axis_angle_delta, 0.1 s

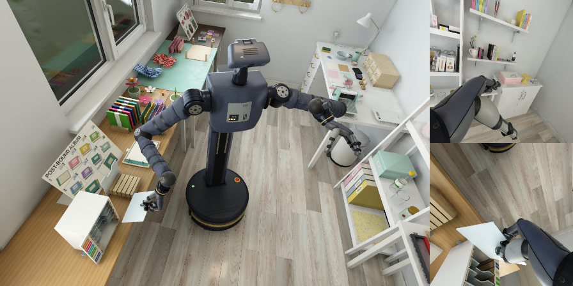R 376 -519 150, 7 -91 -42, 16 42 -89, 0, tips 15 40 124, 23 53 125, 6 53 124, -10 43 56, -22 41 51. L 493 330 551, 78 -23 -58, -41 -89 -20, 96, tips 15 12 123, 21 -106 124, 4 -106 125, -13 -107 122, -28 -104 102. Base. Camera 996 -380 1263, -65 20 -74, 21 97 8

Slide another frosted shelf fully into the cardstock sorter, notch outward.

right position: 3.9 -0.8 -2.9; rotation: -0.92 0.40 0.00 8.5; gripper: 0.1; thumb: 0.2 1.2 -0.5; index: -0.1 -0.7 -0.3; middle: 0.0 -0.6 -0.3; ring: 0.0 0.0 0.0; little: 0.1 -0.1 0.1
left position: 0.0 0.0 0.0; rotation: -0.47 -0.25 -0.85 0.1
base: 0.0 0.0 0.0
